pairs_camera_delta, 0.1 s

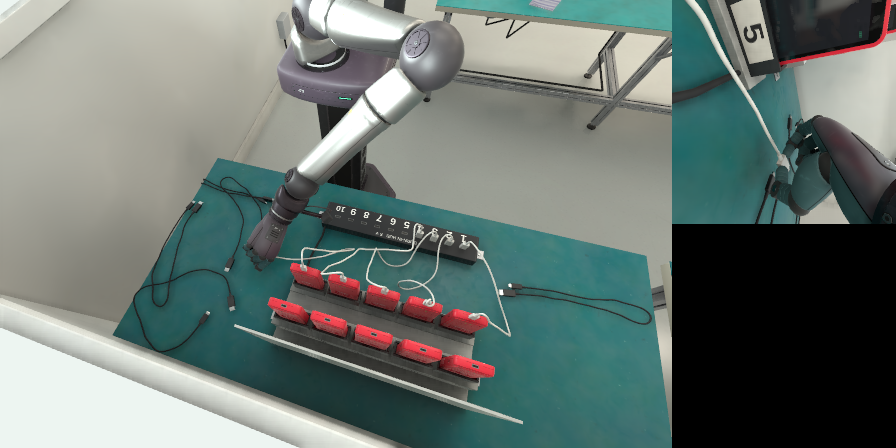R -203 80 792, -59 35 73, -15 84 -52, 5, tips 18 32 106, 18 59 108, 7 44 65, -10 42 58, -22 41 53. Base. Camera 754, -6 -45 -89

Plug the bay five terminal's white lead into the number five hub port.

position x=-1 y=-4 z=-8 grip=-2 thumb thumb_x=+0 thumb_y=+1 thumb_z=-1 index index_x=+0 index_y=-3 index_z=-1 middle middle_x=+0 middle_y=+0 middle_z=+2 ring ring_x=+0 ring_y=+0 ring_z=+1 little little_x=+0 little_y=-1 little_z=+1 | base forward=+0 left=+0 turn_left=+0.0
